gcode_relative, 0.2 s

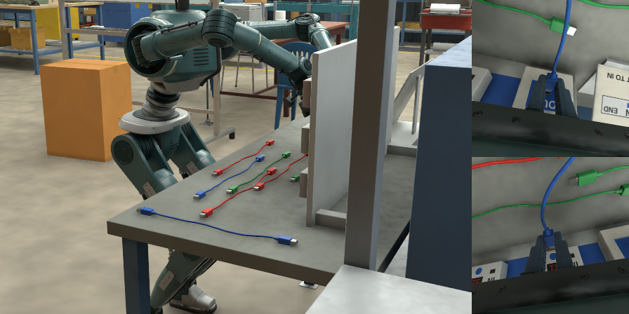R 570 -75 91, 47 1 -88, 0 100 1, 15. L 624 85 88, 47 0 -88, 0 100 0, 15. Base. Camera 1144 -1762 555, -44 85 -29, 89 46 0

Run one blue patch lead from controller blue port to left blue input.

T1 G91 G1 X0.0 Y0.0 Z0.0 A0.0 B0.0 C0.2 S0.3
T2 G91 G1 X9.3 Y-0.3 Z-0.1 A0.0 B0.0 C0.0 S0.0
